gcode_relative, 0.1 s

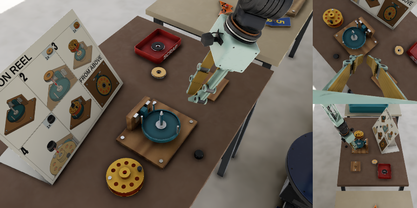R 508 -601 109, 20 -30 -93, -77 -63 4, 35. Camera 1066 -366 760, -54 -36 -76, -56 83 1

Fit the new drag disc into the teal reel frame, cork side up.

G91 G1 X14.5 Y-24.7 Z20.4 A-1.8 B-2.0 C0.1 S2.2
